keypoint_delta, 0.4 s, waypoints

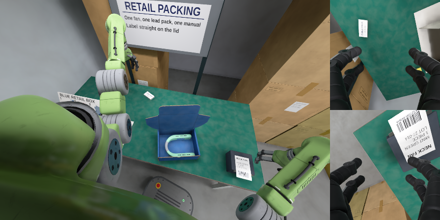R 516 651 123, 0 100 0, -75 0 66, 79, tips 18 -48 147, 18 47 147, -18 47 147, -18 -48 147. L -227 482 635, 0 100 0, -60 0 -80, 82, tips 18 49 147, 18 -49 147, -18 -49 147, -18 49 147. Base. Camera 800, 0 82 58, 100 0 0

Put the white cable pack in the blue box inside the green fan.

R501500499503501497496501503t500501500m500500500r500500500 L501499498494500499502500504t500499500i500500500m500500500r500499499 B544548403
